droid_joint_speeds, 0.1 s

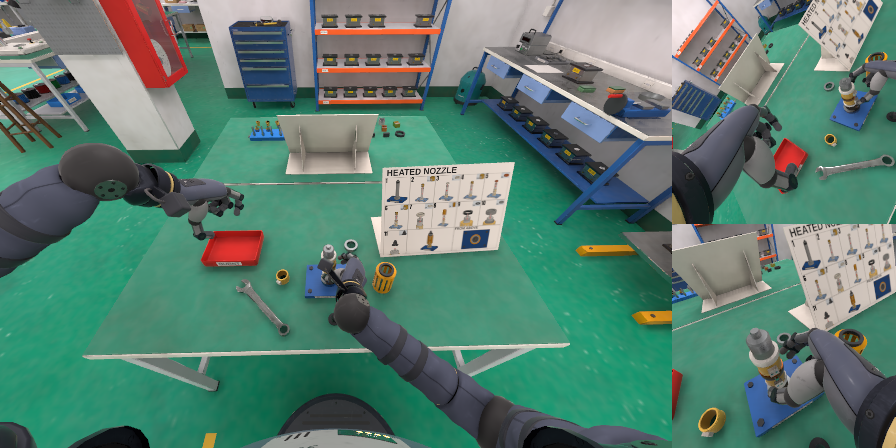R joints 10 13 -52 112 -30 -74 115, 485 6 103, 48 52 -71, 73 -68 0, 56, tips 15 12 124, 24 83 125, 6 83 125, -10 41 66, -21 39 59. L joints 56 69 -45 127 73 -73 23, 466 239 308, 0 0 -100, -87 49 0, 38, tips 15 -10 114, 15 -83 115, 7 -44 74, -10 -40 66, -21 -39 60. Torso joints 775. Base. Head 0 48. Camera 129 1 685, 67 0 -74, 0 -100 0

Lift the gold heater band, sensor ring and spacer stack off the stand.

[0.06, -0.11, -0.01, -0.23, -0.03, 0.10, 0.05, 0.37, 0.000, 0.000, 0.000, 0.000, 0.000, 0.000, 0.000, 0.000, 0.000, 0.000, 0.000, 0.000, 0.000, 0.000, 0.000, 0.00, 0.00, 0.00, -0.01, 0.00, 0.01, -0.01, 0.60, 0.000, 0.000, 0.000, 0.000, 0.000, 0.000, 0.000, 0.000, 0.000, 0.000, 0.000, 0.000, 0.000, 0.000, 0.000, 0.000, 0.000, 0.000, 0.00, 0.00, 0.00]
